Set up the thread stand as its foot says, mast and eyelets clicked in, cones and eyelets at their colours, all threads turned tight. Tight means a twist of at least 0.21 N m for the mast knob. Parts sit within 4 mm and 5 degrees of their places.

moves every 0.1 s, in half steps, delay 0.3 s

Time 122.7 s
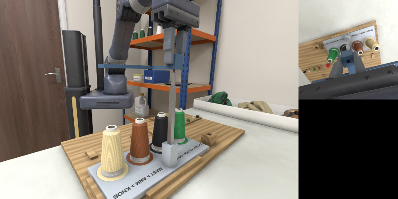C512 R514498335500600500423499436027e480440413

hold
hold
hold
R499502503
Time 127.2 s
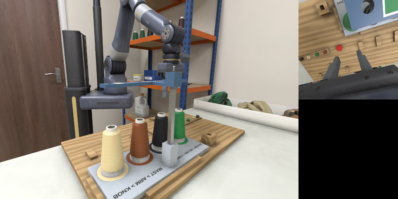C512 R523534395500600500423500436045e482419442

R512564521
R505538509
hold
hold
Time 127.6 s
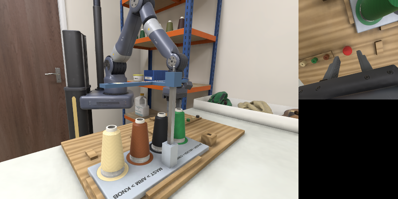C512 R529554403499600500423499436045e493427437

R498498501
hold
R498510501
R494528502
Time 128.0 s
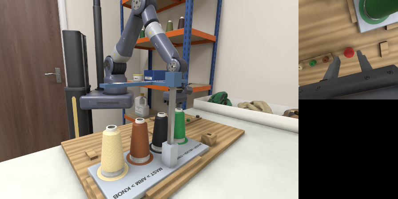C512 R529556403500600500423500436045e494428436

R494540502
R496540501
R498528501
R500512500
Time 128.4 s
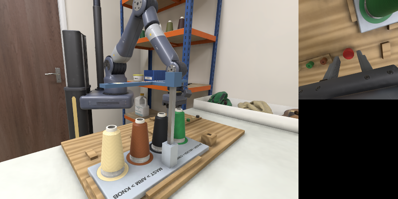C512 R528562404500600500423500436045e496431434

hold
hold
R498498501500500500480
hold
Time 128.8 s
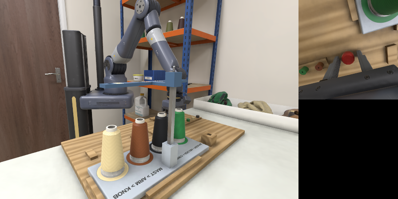C512 R528566403500600500423500436045e498434433

hold
hold
hold
R499500503500500500493
R501500502500500500504
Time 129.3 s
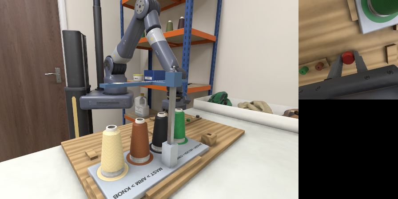C512 R528566403500600500423500436031e498434433

hold
hold
R498500501
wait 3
R497478499
R497452497
R491418488
